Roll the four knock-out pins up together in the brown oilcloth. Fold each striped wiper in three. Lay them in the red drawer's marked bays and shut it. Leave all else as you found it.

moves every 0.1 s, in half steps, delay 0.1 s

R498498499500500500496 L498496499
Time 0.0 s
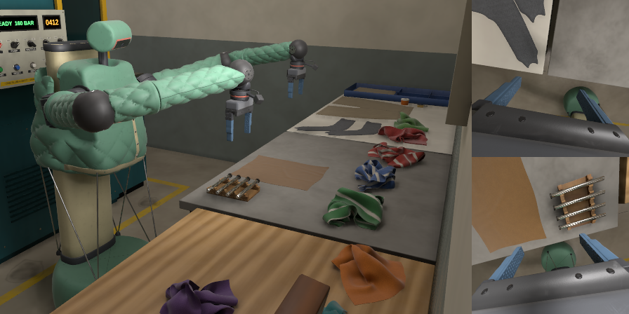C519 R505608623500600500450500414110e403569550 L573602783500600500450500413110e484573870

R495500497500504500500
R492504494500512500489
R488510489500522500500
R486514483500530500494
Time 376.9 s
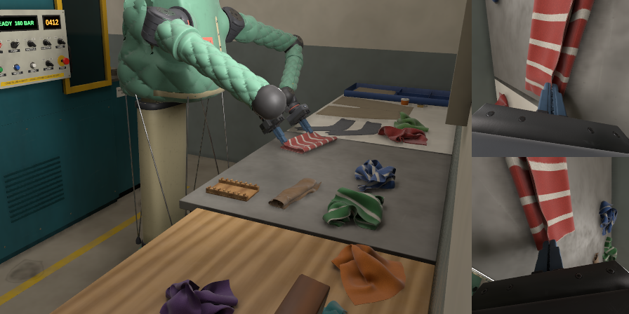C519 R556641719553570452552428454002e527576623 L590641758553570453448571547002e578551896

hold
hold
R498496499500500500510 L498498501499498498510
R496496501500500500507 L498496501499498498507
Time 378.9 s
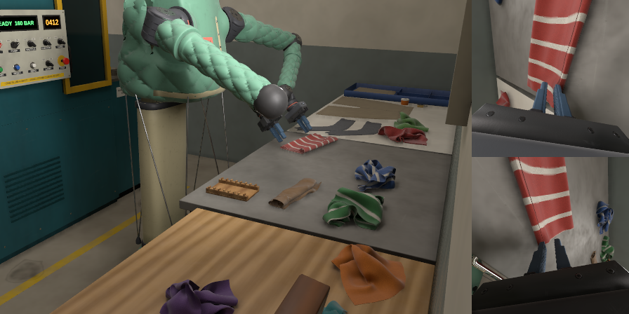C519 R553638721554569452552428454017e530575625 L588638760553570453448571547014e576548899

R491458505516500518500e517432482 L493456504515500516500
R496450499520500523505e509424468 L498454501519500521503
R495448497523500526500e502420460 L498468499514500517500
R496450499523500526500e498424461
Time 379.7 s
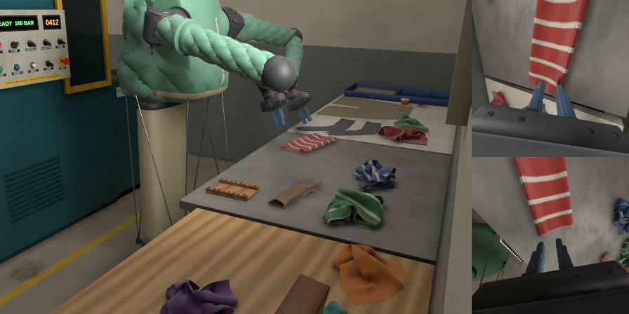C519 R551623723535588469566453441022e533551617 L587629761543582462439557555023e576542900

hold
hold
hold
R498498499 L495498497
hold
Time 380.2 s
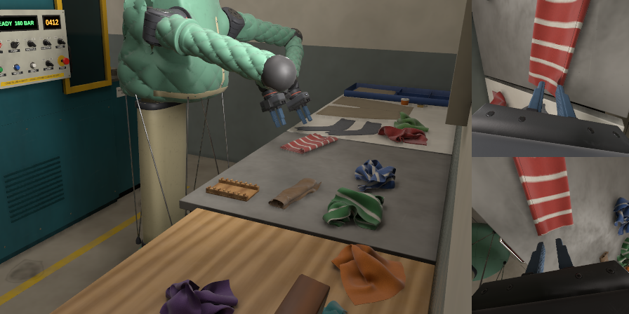C519 R552623722535588469566453441022e533551617 L587629761543582462439557555023e576542900

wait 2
L500496500
R500496500 L502496499 B499499500
R504496499 L504498499 B498498500
R508496500 L506498498 B496498500
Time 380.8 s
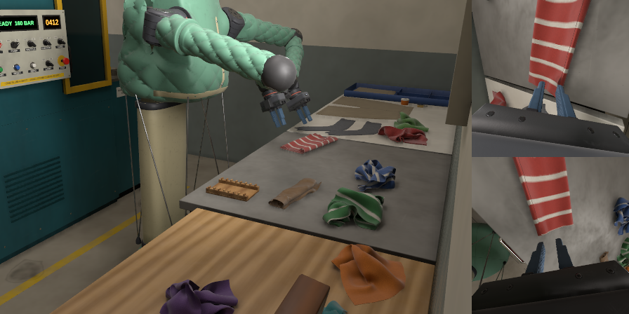C519 R552623722535588469566453441022e533551617 L587629761543582462439557555023e576542899

R510498499 L508496500 B495497500
R511498503 L511496503 B493496500
R515498502 L515498502 B492495500
R517498501 L519498500 B491494500
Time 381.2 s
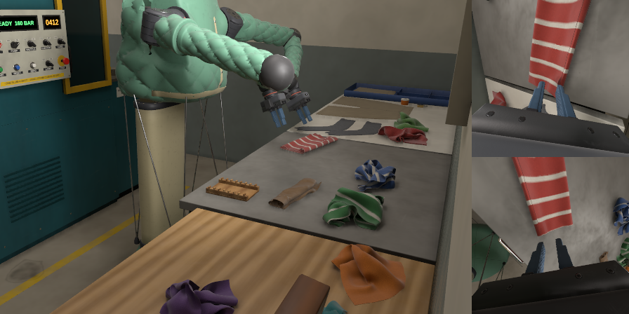C519 R552623722535588468566453441022e531550617 L587629761543582462439557554023e574541900

R521498500 L523498501 B490493500
R523498501 L523496501 B489492500
R526496502 L525496501 B488492500
R528496502500500500500 L528496502 B487492501
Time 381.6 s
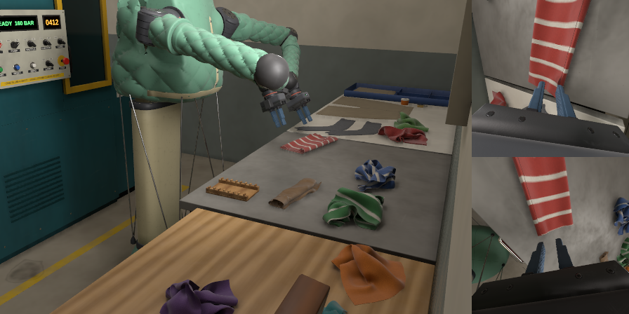C519 R552624722535588468566453441022e525549617 L587629761543582462439557555023e567540900

R528496502 L528496504 B487491500
R530498503 L528498504 B487491500
R530498501 L532498501 B486491500
R532498501 L532498501 B486490500
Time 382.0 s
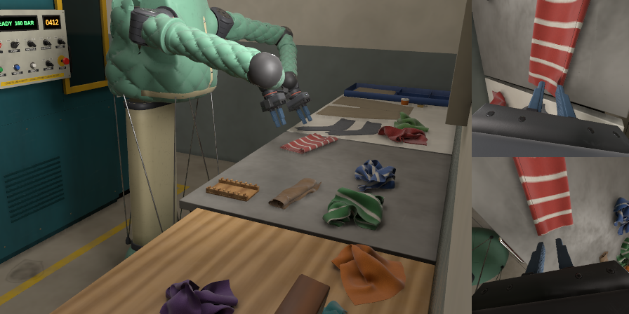C519 R552623723535588468566453441022e520549618 L587629761543582462439557555023e560539900

R530496501 L530496501 B486490500
R532498501e509490508 L530496501 B485490501
R532498501 L532496501 B485490500
R530496503 L530496501 B486491500
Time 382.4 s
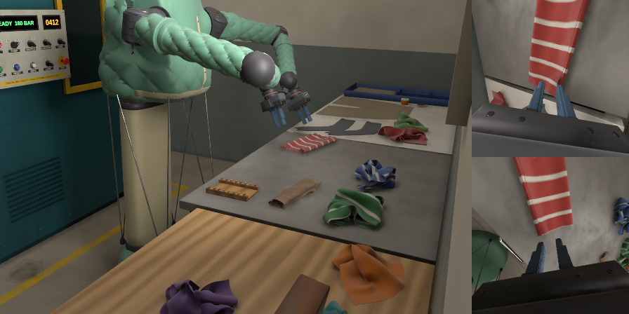C519 R552624723535588469566453441022e514547619 L586629761543582462439557554023e553539899

R530496501 L530498501e510496491 B486491500
R530498501 L528498502 B487491500
R528496502 L528496502 B488491500
R525496501 L525496501 B488492500
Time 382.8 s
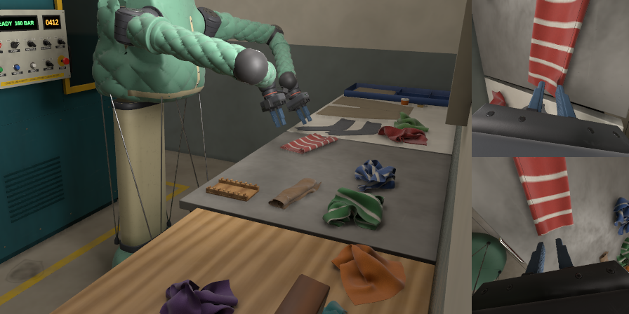C519 R552624723535588468566453441022e508546620 L586629761543582462439557554023e547538898

R523496501 L523496501 B489493500
R520498502 L520496502 B490494500
R518498503 L520496502 B491494501
R515498500 L517496501 B492494500
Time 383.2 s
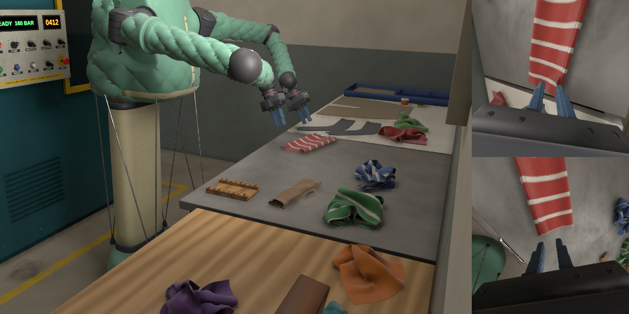C519 R552624723535588468566453441022e504546621 L586629762543582462439557554023e542537898

R512496498 L513496500 B493495500
R510496497 L508498498 B495497500
R506498500 L506498500 B496497500
R505498503 L504498501 B497498500
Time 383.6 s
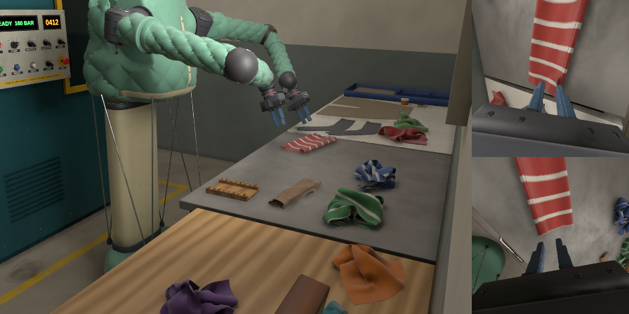C519 R551623722535588468566453441022e502546621 L586629761543582462439557554023e540537897

hold
hold
hold
R507492477499494498500
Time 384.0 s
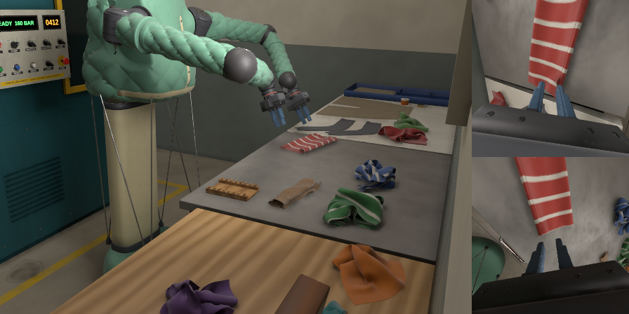C519 R551623723535588468566453442022e502546621 L586629762543582462439557554023e539537897

R519486454499490496500
R531478425498484494500
R540476412496480493500e461460435
R545474402495476491500e457454434 L498496499
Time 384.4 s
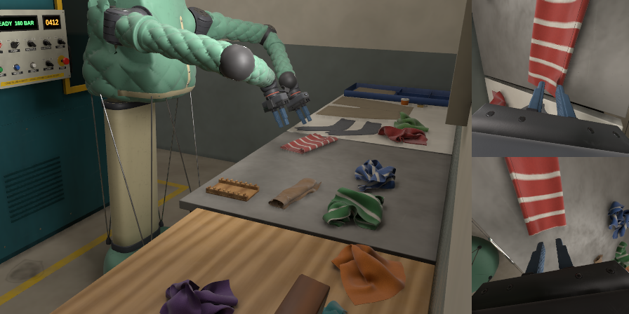C519 R556621712540587471570450448022e495539611 L586629761543582462439557554023e540537897

R546474404495476491500e452456433
R546474404497476490500e449460436
R546472404497476490500e448460441
R544474405496476493500
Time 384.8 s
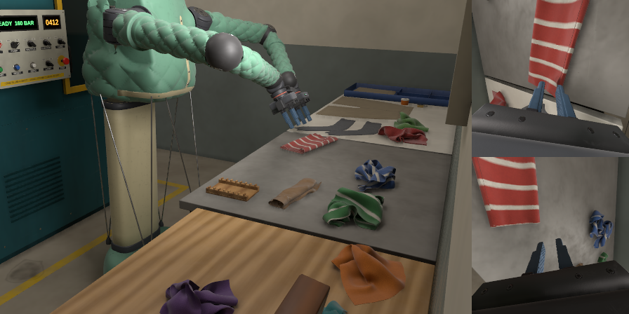C519 R566616693550583476574445462022e484530597 L586629761543582462439557554023e539537897

R544474405496478493500
R545478402495478491500
R543484407497478490500e452480458
R545490407499478490500
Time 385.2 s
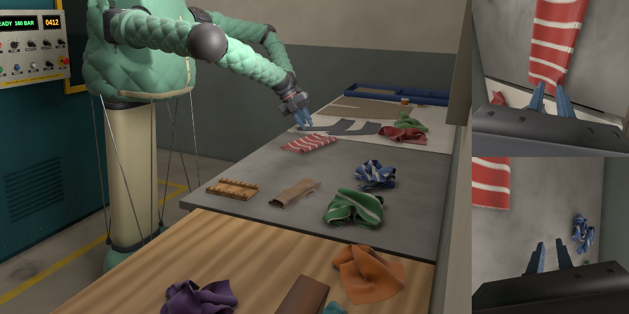C519 R576612673558580482576440476022e473524586 L586629761543582462439557554023e539537898

R543498409499478490500
R541504410499478490500
R540508412501480489500e466508477
R542510412501480489500e474506483
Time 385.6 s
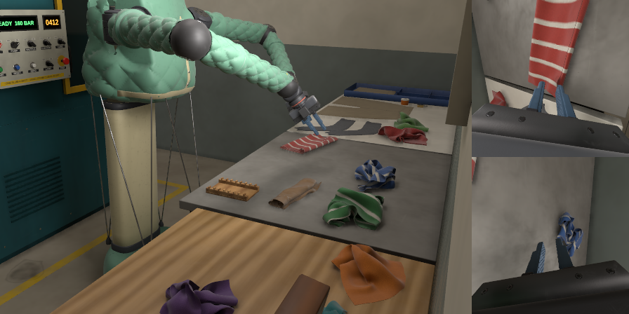C519 R585613654565576491575434488022e462523579 L586629761543582462439557554023e539537898

R542510414500480487500e479504488
R540510412500480487500e482506489
R541508410501480489500
R540514412501480489500
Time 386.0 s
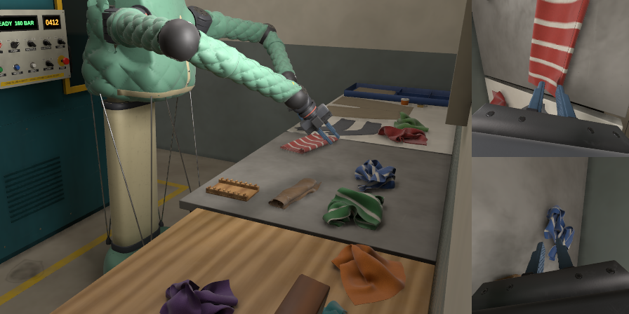C519 R594615636571570501570429499022e457523575 L586629761543582462439557554023e539537898

R542506414499480490500
R540512412499480490500
R542512418500480487500
R542520433501482489500
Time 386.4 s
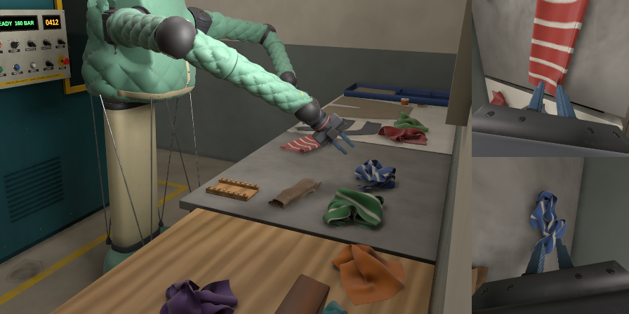C519 R603618620575566510565425508022e457520575 L586629761543582462439557554023e539537898

R542524454501484491500
R541528477500486492500
R536532493500490494500
R531536507501492496500
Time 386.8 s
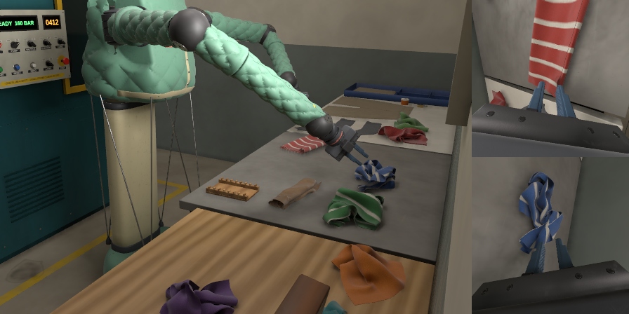C519 R613624609577560521558420515022e469517583 L586629761543582462439557554023e539537898

R528532510501494496500
R521526508501494496500
R512518507
R505506503
